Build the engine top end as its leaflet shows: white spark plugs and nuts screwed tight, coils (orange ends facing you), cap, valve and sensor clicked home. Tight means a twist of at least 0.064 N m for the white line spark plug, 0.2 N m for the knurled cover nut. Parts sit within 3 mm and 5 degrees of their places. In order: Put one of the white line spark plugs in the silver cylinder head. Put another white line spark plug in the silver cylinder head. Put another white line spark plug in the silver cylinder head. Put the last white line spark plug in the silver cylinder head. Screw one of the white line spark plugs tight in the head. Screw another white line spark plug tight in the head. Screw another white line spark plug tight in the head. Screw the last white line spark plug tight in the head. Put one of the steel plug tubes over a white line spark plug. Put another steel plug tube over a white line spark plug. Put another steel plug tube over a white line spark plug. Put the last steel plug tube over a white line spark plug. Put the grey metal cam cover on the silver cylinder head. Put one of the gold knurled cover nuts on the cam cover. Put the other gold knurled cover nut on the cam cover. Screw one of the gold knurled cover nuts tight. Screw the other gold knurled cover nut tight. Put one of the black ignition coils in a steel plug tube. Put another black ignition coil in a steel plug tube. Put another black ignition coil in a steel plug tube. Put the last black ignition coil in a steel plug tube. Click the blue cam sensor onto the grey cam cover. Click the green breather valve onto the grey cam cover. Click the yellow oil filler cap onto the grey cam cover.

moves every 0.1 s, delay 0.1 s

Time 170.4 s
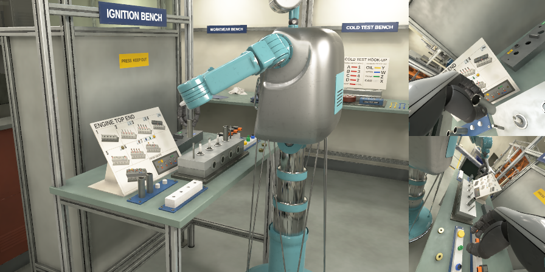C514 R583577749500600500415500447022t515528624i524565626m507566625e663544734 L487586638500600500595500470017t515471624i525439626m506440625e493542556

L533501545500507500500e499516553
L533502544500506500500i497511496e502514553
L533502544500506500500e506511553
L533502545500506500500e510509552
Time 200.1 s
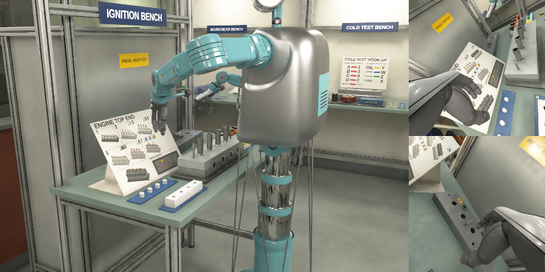C514 R495597742501600499400501508044t515507625i515587625m506544575e592559734 L461580584500600500537500407041t515481625i524425625m506425625e502510505

R445515501501515501500 L514495462500520500500
R448516501501515500500 L514495464500519500500e524493491
R451519501501514500500 L514495467500517499500
R463521501501510501500 L510496478500513499500
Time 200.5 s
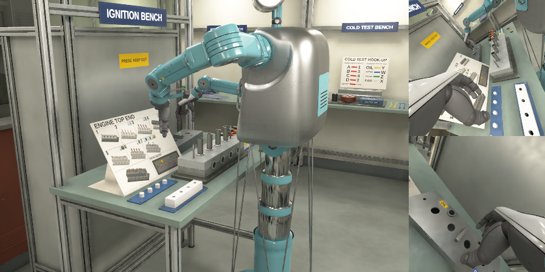C514 R473604743501600499404501529044t515507625i515587625m506544575e570561726 L466578569499600500511500401041t515481625i524425625m506425625e514504500

R479523500501505501500 L505498491
R492519501 L501500498
L500500500500500500500
hold
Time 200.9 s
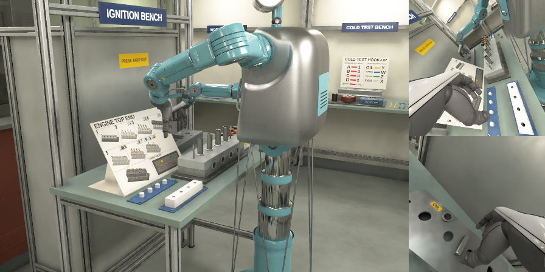C514 R465612743501600499406501535044t515507625i515587625m506544575e558559719 L468577564500600500503500400041t515481625i524425625m506425625e517503498

R500500499
hold
R500507500
R500516500
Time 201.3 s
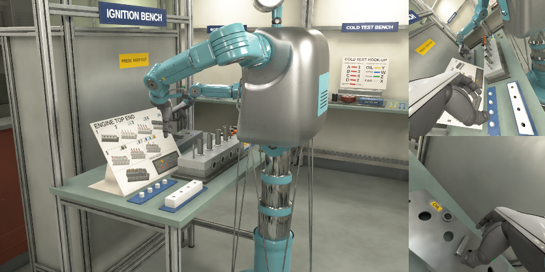C514 R465612743500600500406500535044t515507625i515587625m506544575e558559719 L468577564500600500503500400041t515481625i524425625m506425625e517503498

R500521500
R500522500
R500520500
R500519500
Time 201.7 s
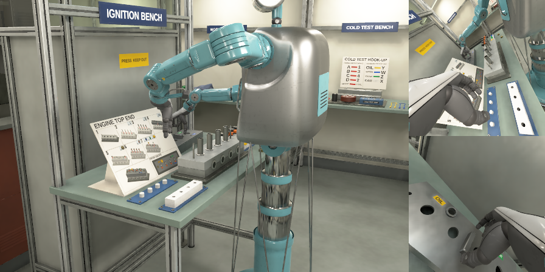C514 R465621743500600500406500535044t515507625i515587625m506544575e557560717 L468577564500600500503500400041t515481625i524425625m506425625e517503498

R500513500
R500506500
hold
hold
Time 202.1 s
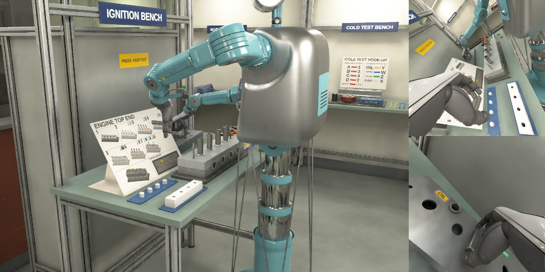C514 R465626743500600500406500535044t515507625i515587625m506544575e555560715 L468577564500600500503500400041t515481625i524425625m506425625e517503498

Rt500499500
Rt500504500i500495500
hold
Ri500495500
Rt500503500i500495500
Rt500503500i500495500
